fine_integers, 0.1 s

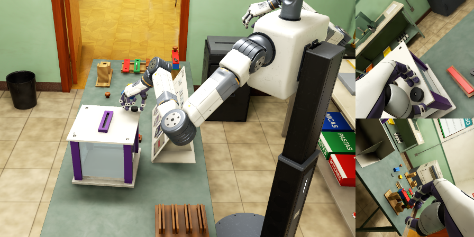R 428 -380 424, 42 -10 -90, 52 84 15, 22, tips 15 28 124, 24 65 125, 6 66 125, -10 41 66, -21 39 59. L 476 373 242, 0 0 -100, -80 -59 1, 44, tips 15 -17 124, 24 -76 126, 7 -76 125, -10 -40 66, -21 -39 59. Base. Camera -586 1365 1134, 54 -64 -54, -75 -66 5
42847,-38029,42385,7797,25770,354,2205,1485,2831,12436,2389,6516,12521,600,6557,12487,-998,4067,6577,-2147,3928,5920,47592,37314,24153,28012,-14127,-44,4397,1540,-1720,12438,2352,-7618,12561,666,-7615,12503,-986,-4048,6594,-2125,-3880,5921,0,0,0

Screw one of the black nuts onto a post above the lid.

42870,-38020,42377,7798,25772,345,2228,1458,2748,12458,2391,6510,12522,594,6628,12492,-999,4064,6533,-2119,3932,5920,47161,37317,23948,27987,-14124,-58,4357,1549,-1726,12423,2348,-7576,12514,664,-7621,12499,-996,-4061,6537,-2095,-3883,5922,-1,-5,-1
